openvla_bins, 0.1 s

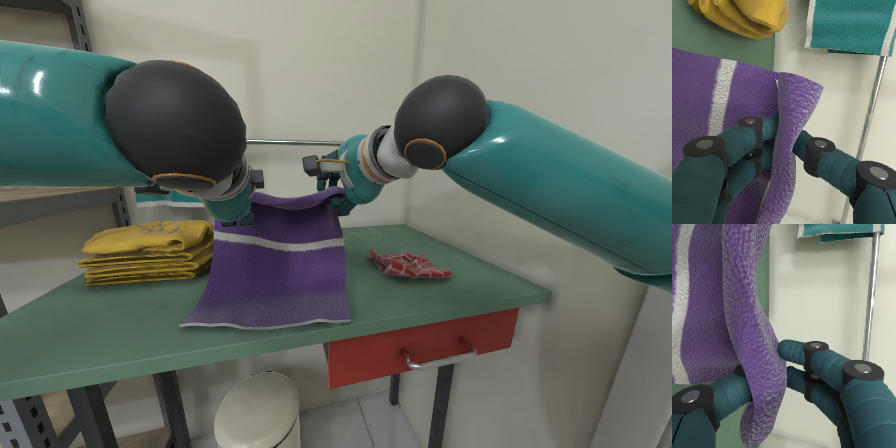R -14 -62 404, -43 9 90, -14 -99 3, 0, tips 0 -10 143, 12 3 145, -12 4 145. L -156 -40 369, -26 8 96, -9 -99 6, 0, tips 0 11 143, 12 -5 146, -12 -5 146. Base. Head -14 14. Camera 1086, 0 -97 -24

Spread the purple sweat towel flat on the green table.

129 129 124 128 128 128 0 128 128 128 128 128 128 128 128 128 129 129 124 128 128 128 0 128 128 128 128 128 128 128 128 128 133 128 128 128 128
